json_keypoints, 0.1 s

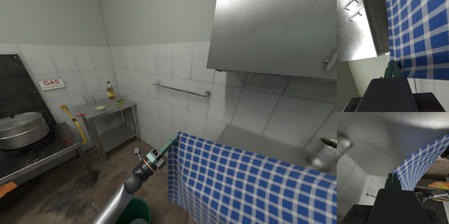R 216 -610 1112, 56 31 -77, -60 79 -11, 2. L 511 -71 1094, 54 -75 38, 36 -20 -91, 2. Head -5 28. Camera 131 -8 1429, 88 -8 -47, -9 -100 0
{"right": {"points": [148.5, -648.0, 1204.2, 222.1, -619.2, 1113.3, 209.0, -601.8, 1110.8]}, "left": {"points": [445.8, 18.8, 1047.8, 515.1, -73.0, 1083.7, 507.1, -68.6, 1103.7]}, "head": [-0.086, 0.488]}

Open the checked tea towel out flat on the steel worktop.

{"right": {"points": [164.1, -661.4, 1193.9, 232.5, -635.8, 1098.2, 220.2, -619.9, 1095.7]}, "left": {"points": [447.2, 1.5, 1045.2, 523.4, -85.8, 1078.1, 516.7, -82.2, 1097.0]}}
